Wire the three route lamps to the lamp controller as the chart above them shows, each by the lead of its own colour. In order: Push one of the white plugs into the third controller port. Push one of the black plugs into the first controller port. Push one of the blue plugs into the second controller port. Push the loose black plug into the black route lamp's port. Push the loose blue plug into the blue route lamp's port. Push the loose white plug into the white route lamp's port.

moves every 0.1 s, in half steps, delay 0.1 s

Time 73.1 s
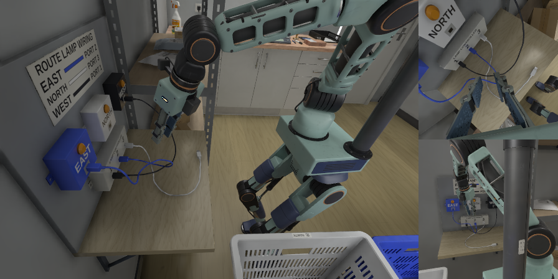C538 R483592368467592521559503581030e589504364

R559536567503544498500
R557536568503542498500
R558538565503542498500
R557542564503544498500
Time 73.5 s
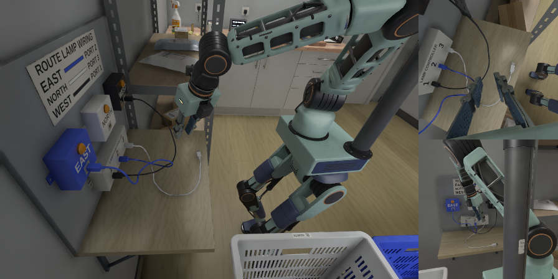C538 R496599384476592531581502558030e595505360

R551546558503544498500
R540554546503540498500
R530564534503538498500
R516568518502530499500
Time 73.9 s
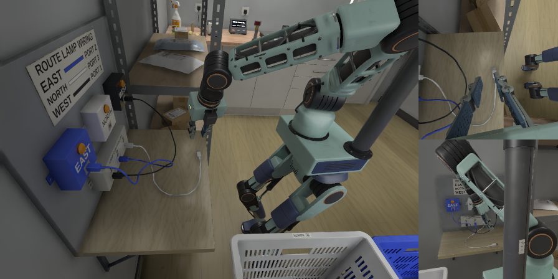C538 R506610395488591539596500529030e595510354

R508566509502522499500
R504554502502512499500
R502542499500504500500
R499528498
